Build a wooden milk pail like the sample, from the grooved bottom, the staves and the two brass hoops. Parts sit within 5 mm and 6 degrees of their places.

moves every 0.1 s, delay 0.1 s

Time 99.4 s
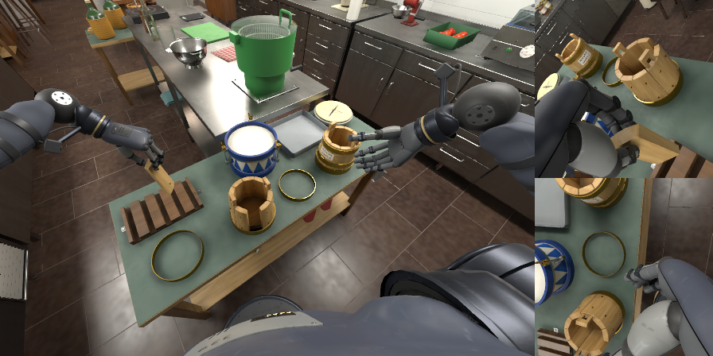C553 R555588338413545519548583527096t515488623i521606624m504606625r487607622l472604602e632573262 L421609342507600500400507507012t514468624i524442626m505441625r490458557l478459551e378556271 E486553

L562486481499533499500e522495526
L562485481500533499500e526495528
L561486481500533500500e531496530
L561485480500533500500e537494533
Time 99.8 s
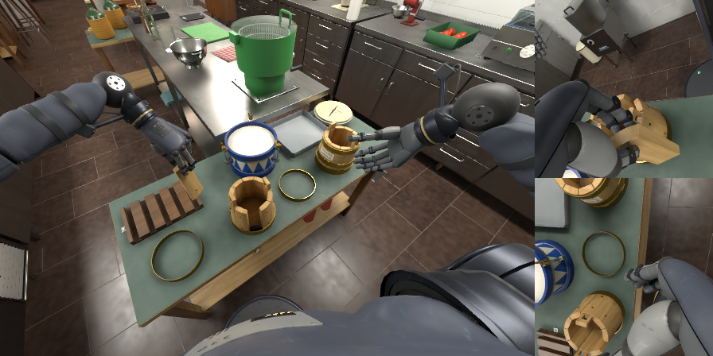C553 R555588338413545519548583527096t515488623i521606624m504606625r487607622l472604602e631573262 L448603333506600497416507554012t514468624i524442626m505441625r490458556l478459551e389554283 E486553

L561486480499533500500e543493533
L561485481499533500500e547492530
L561485481500533500500e553492529
L556491482500530500500e553497524
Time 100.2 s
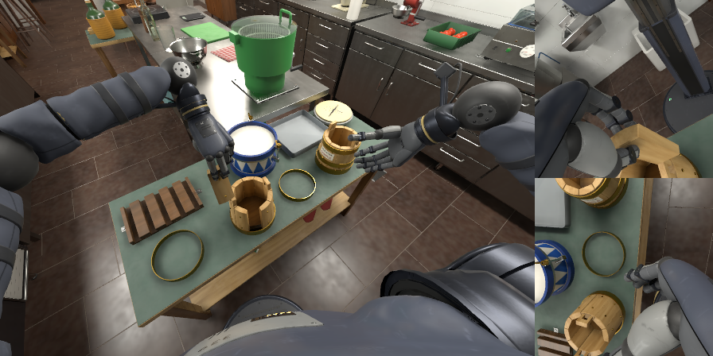C553 R555588338413545519548583527096t515488623i521606624m504606625r487607622l472604602e631573262 L474596325503600494452507587012t514468624i524442626m505441625r490458556l478459551e409550296 E486553

L548501484499525499500e549501519
L534519488499518499500e538509512
L518539494500510500500e522520505
L506555498500504500500e510528500
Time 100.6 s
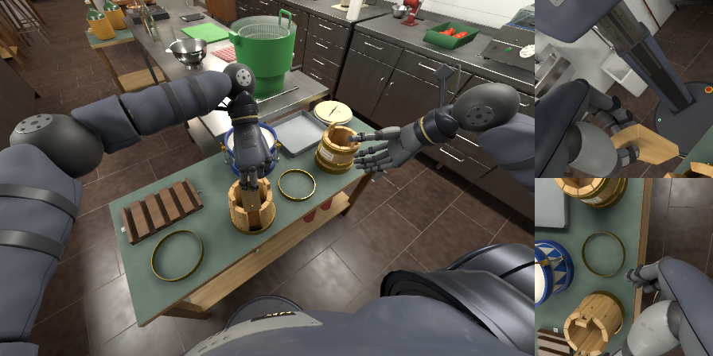C553 R555588338413544519548583527096t515488623i521606624m504606625r487607622l472604602e631573262 L489604320501600492478507597012t514468624i524442626m505441625r490458556l478459551e425554302 E486553

L501563499e508532499
L499563499e508532498
L500559500t504477492i497514495e508530496
L500548500e508524496
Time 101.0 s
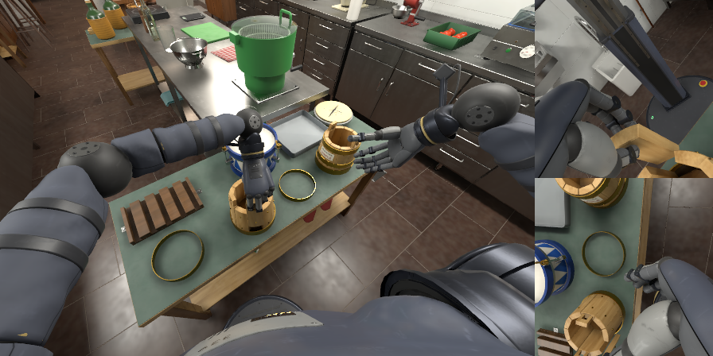C553 R555588338413545519548583527096t515488623i521606624m504606625r487607622l472604602e632573262 L490631319501600492479508597012t515468624i524442626m505441625r490458556l478459551e430568301 E486553

L500532500501500500500
L499517500
hold
hold
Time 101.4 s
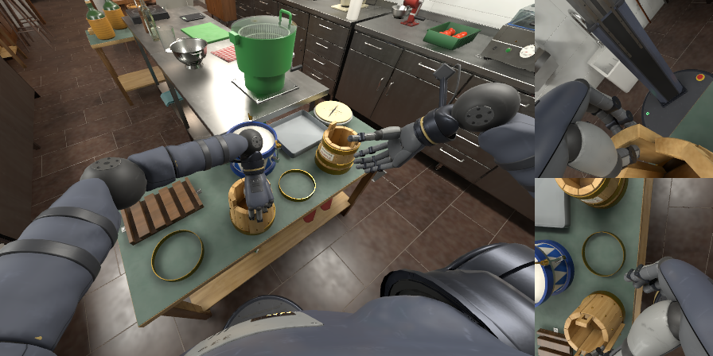C553 R555588338413545519548583527096t515488623i521606624m504606625r487607622l472604602e631573262 L490640319501600493479507598012t515468624i524442626m505441625r490458556l478459551e432573300 E486553

hold
hold
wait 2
L499500502501499501500
L499500504
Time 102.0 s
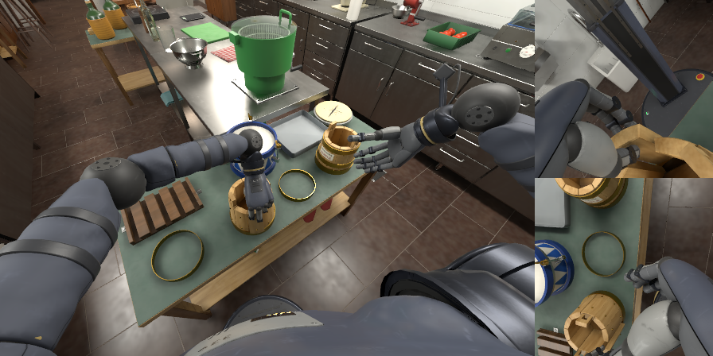C553 R555588338413545519548583527096t515488623i521606624m504606625r487607622l472604602e631573262 L490640320501600493479507598012t515468624i524442626m505441625r490458556l478459551e431572300 E486553

L499501505501498502500
L499501505501498502500e502503499
L499502504501498501500e501505499
L499504502e500506498
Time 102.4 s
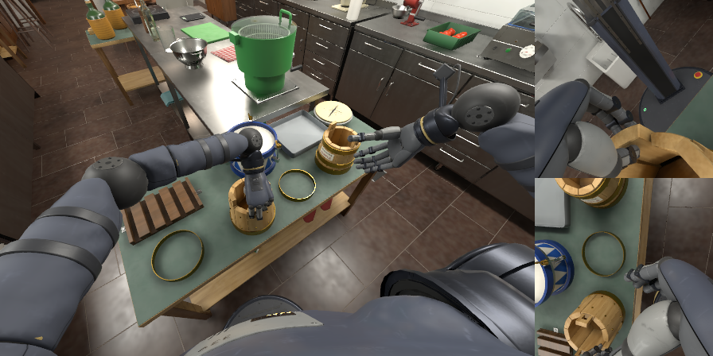C553 R555588338413545519548583527096t515488623i521606624m504606625r487607622l472604602e631573262 L489641322499600494476505597012t515468624i524442626m505441625r490458556l478459551e432573300 E486553

L499505500e500507498
L500505500
L500505500499500500500
L500506500
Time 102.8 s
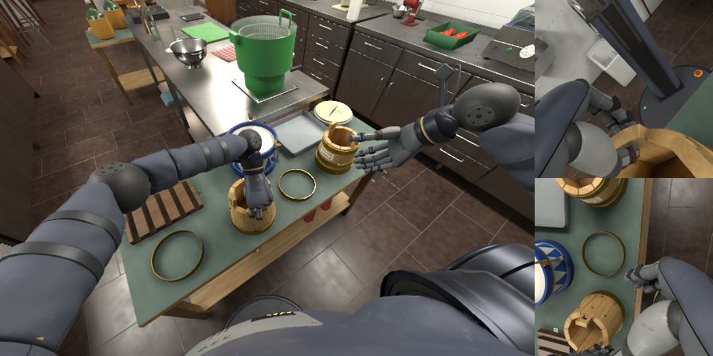C553 R555588338413545519548583527096t515488623i521606624m504606625r487607622l472604602e631573262 L489643322499600494476505597012t515468624i524442626m505441625r490458556l478459551e433576299 E486553

L499506500499500500500
L499506500
L499505501
L500505501
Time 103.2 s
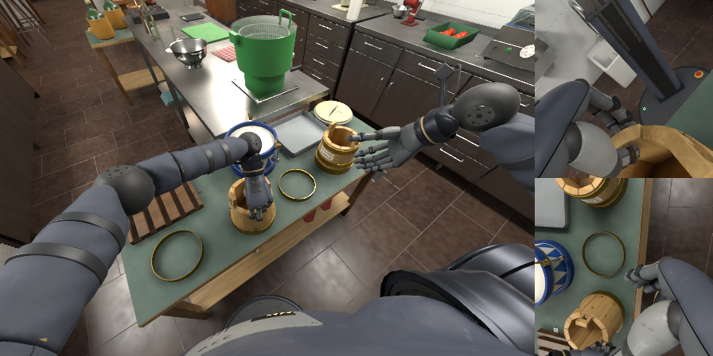C553 R555588338413545519548583527096t515488623i521606624m504606625r487607622l472604602e631573262 L489645322499600493476506597012t515468624i524442626m505441625r490458556l478459551e434577299 E486553

L500505500499500500500
L500500500500500500500
Li496514494m501509496
L500500500
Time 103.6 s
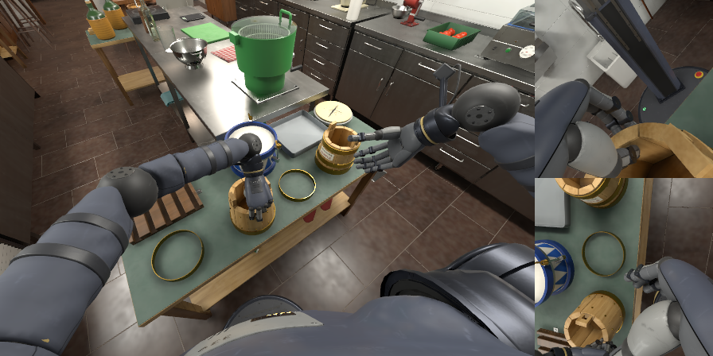C553 R555588338413545519548583527096t515488623i521606624m504606625r487607622l472604602e631573262 L489646323499600493476506597012t515469624i524442626m505441625r490458556l478459551e435578299 E486553

hold
Lm499508497
hold
Lt503478492i499513495
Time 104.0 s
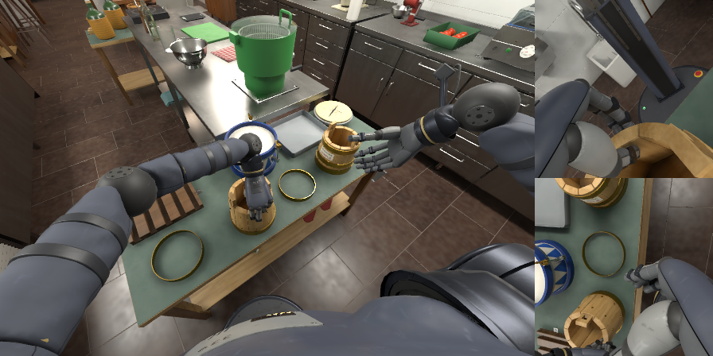C553 R555588338413545519548583527096t515488623i521606624m504606625r487607622l472604602e631573262 L489646323499600493475506597012t515469624i522442626m507441625r490458556l478459551e435577299 E486553

R499501499 Lt501489497i500506498m500504498
R498502498 Lt500501500i499500500m501500500
R495505497500500501500 Lt500502500i499498500m501498500
R492507495499500502500 Lt500503500i499497500m500497500
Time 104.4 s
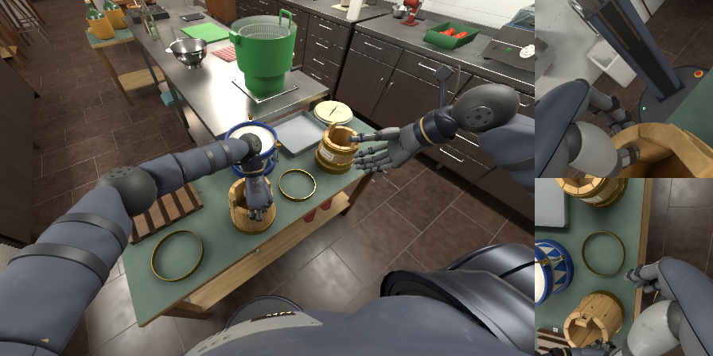C553 R555588337412544519548583527096t515488623i521606624m504606625r487607622l472604602e631574261 L489646323499600493475507597015t515470625i522441626m507441625r490458556l478459551e435577299 E486553

R488509493499500502500 L500495500t500503500i500496500m500496500
R485512490499500502500 L500487500t500505500i500492500m500493500r500501502l500501501
R481514488499500504500 L500474500t500503500i501493500m500494500r500501504l500501503
R476514487498500505500 L500461500m499496500r500503505l500502506
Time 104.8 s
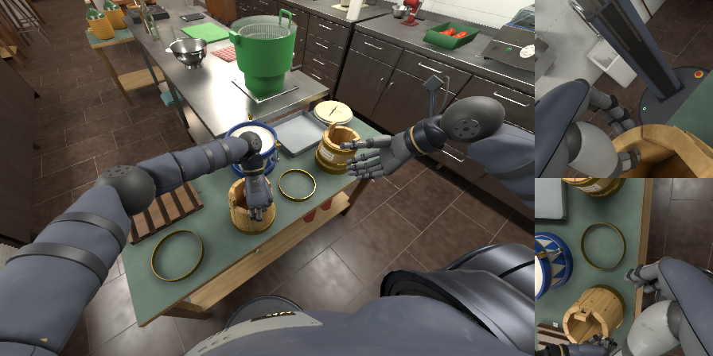C553 R549593334411542519545585526096t515488623i521606624m504606625r487607622l472604602e631576260 L489642322499600493476507597025t515475624i522435626m507435625r490458557l478459551e433575299 E486553

R473512488498500505500 L499453501500498500500i501499500r500501506e488476505
R472511489499500505500 L498451504501496501500t500499500e489473505
R470511491498500506500 L495450510503490503500i501500500r500499503l501500502e486471503
R469511494497500506500 L493449515506482504500r500500502l501500502e481469501
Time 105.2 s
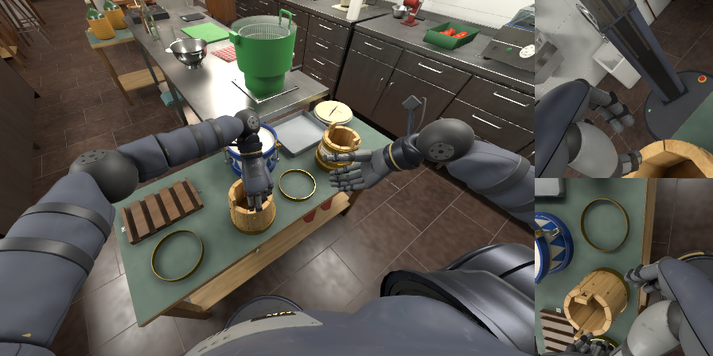C553 R537598329408535518538589524096t515488623i521606624m504606625r487607622l472604602e631573264 L488622324498600495471504596028t515475624i523432626m506432625r490460563l478461557e427564301 E486553

R472510497497501505500e501473525 L491452516506477504500r500500502
R476507498498501505500e495497519 L491458512503475503500l500500502
R477505498498500505500e488526514 L490462508501474503500
R474505497497500504500e483543514 L488464503498470502500
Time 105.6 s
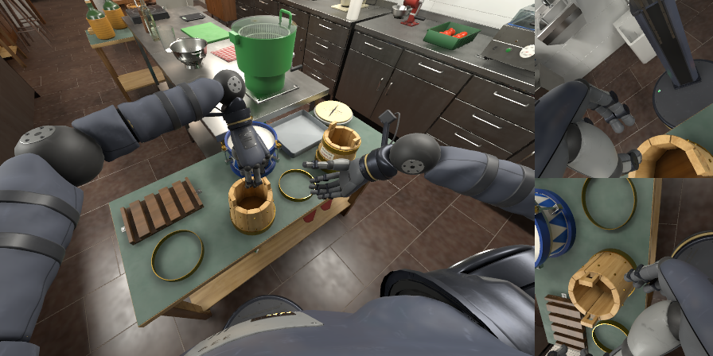C553 R526602327405528517531593520096t515488623i521606624m504606625r487607622l472604602e630571272 L485602330493600500441496580027t515474624i524432626m506432625r490460566l479461559e418552300 E486553

R470504496497499504500 L484466500495466501500
R467502495498498504500 L480472498492463500500
R466501494498498503500 L477478497489462499500
R467499493499498503500 L475484496487463498500
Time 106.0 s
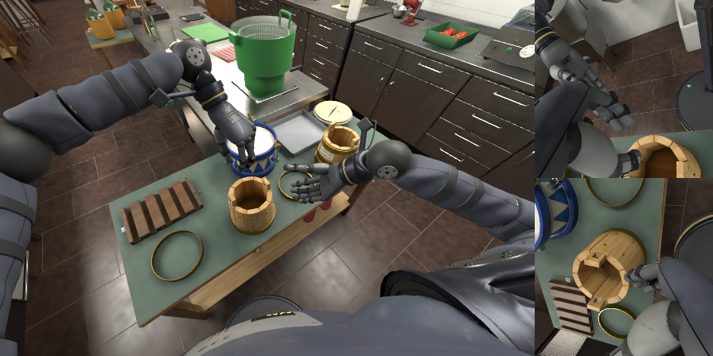C553 R512603326404522515525595517096t515488623i521606624m504606625r487607622l472604602e619590279 L477589330494599488409500541027t515474624i524432626m506432625r490460566l478461560e402549293 E486553

R468498492499497503500 L475489494485464498500e463498475
R469497491499497503500 L474494493483465498500e463498471
R469496490500497502500e473517521 L473498493482466497500e465501469
R469495489500497502500 L471502493481466497500
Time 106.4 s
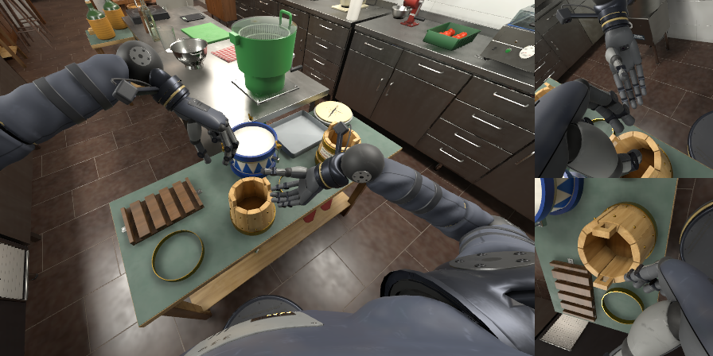C553 R498602322402518510520597517096t515488623i521606624m504606625r487607622l472604602e607600287 L467585326510593466401506487027t515474624i524432626m506432625r490460566l478461560e386549281 E486553

R470493489500497502500 L470504493480466497500
R470493488501496501500 L470507492479467497500
R471493487501496500500 L470508491479468497500
R471494487501496500500 L469510490478468498500e475500460
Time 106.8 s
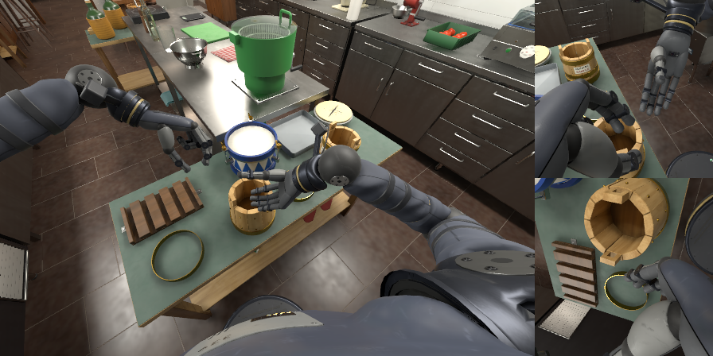C553 R485599317402516505517597519096t515488623i521606624m504606625r487607622l472604602e594606295 L456586323536579451420499440027t515474624i524432626m506432625r490460566l478461560e374551265 E486553

R470495488501496500500 L468512489478468497500e478498459
R469497489501497498500 L468513488478468497500
R469499490500498497500 L468514487478469498500
R469501491500498496500 L467515486477469498500
